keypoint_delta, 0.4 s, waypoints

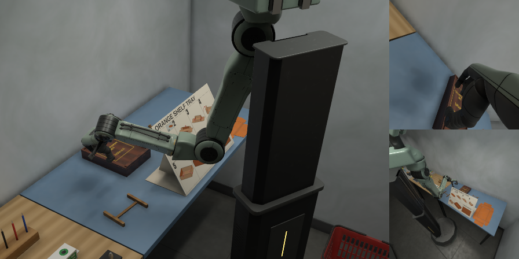R -339 971 1316, 19 93 31, -80 -4 60, 39, tips 20 16 138, 20 95 140, 8 52 90, -13 49 79. Base. Camera 1093, 1 54 84, 100 -2 0

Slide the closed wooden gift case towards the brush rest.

R501493497504500494497500501t500500500i500500500m500500500r500500499 B500500500
